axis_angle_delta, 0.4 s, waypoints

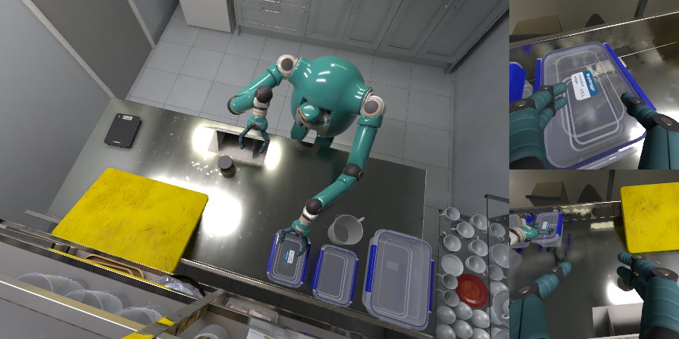R 518 -130 1218, 72 19 -67, 25 -97 0, 68, tips 0 -43 145, 12 42 147, -12 42 146. L 766 231 971, 81 1 -59, -5 -99 -9, 79, tips 0 49 145, 12 -47 146, -12 -48 147. Base. Camera 906 174 2246, -28 -22 -93, -54 84 -4

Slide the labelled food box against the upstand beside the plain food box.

right position: 0.2 0.1 -0.1; rotation: -0.46 0.89 -0.07 0.1; gripper: 6.7; thumb: 0.0 0.0 0.0; index: 0.0 0.0 0.0; middle: 0.0 0.0 0.0
left position: 1.6 1.3 -1.4; rotation: 0.41 0.91 0.00 0.9; gripper: 6.4; thumb: 0.0 -0.4 0.0; index: 0.0 0.0 0.0; middle: 0.0 0.2 0.0
base: 0.0 0.0 0.0
